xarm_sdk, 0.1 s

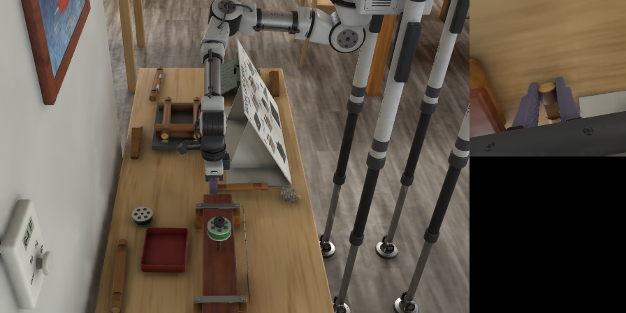R 636 330 33, -1 1 -100, 4 -100 -1, 22. Base. Camera 655 1507 1094, -5 -78 -63, -100 4 3
arm.set_servo_cartesian([635.9, 330.3, 33.4, -179.6, 0.5, 2.4])
arm.set_gripper_position(172)
base.move(0.0, 0.0, 0.0)

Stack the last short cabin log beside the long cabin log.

arm.set_servo_cartesian([667.4, 321.4, 77.4, -179.7, 0.5, 2.4])
arm.set_gripper_position(1)
base.move(-0.1, -0.3, 0.0)
